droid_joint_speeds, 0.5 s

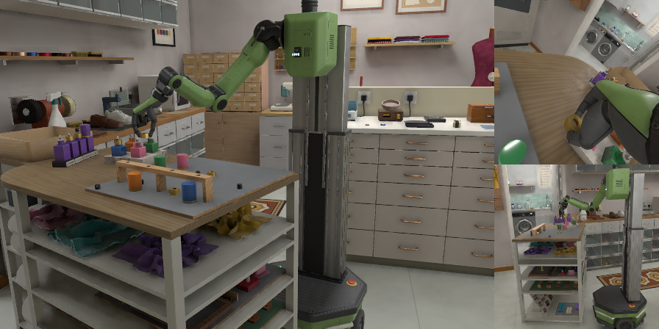R joints 24 32 90 -94 55, 548 -446 1015, 1 1 -100, 46 -89 -1, 14, tips 15 27 124, 15 68 125, 6 44 65, -10 42 58. Torso joints 825. Base. Camera 1714 593 1260, -86 -46 -24, -47 89 -2

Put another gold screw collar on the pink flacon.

[-0.01, 0.19, -0.12, -0.19, 0.44, 1.00, 0.000, 0.000, 0.000, 0.000, 0.000, 0.000, 0.000, 0.000, 0.000, 0.000, 0.000, 0.000, 0.000, 0.000, 0.000, 0.000]
